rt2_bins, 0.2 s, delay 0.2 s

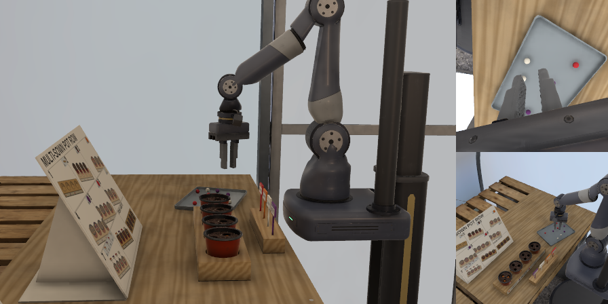R 342 -22 128, 0 1 -100, 89 45 1, 20. Base. Camera 501 1541 447, -10 -98 -18, -100 10 2

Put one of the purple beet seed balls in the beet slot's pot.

0 125 99 106 128 128 128 209 128 128 128
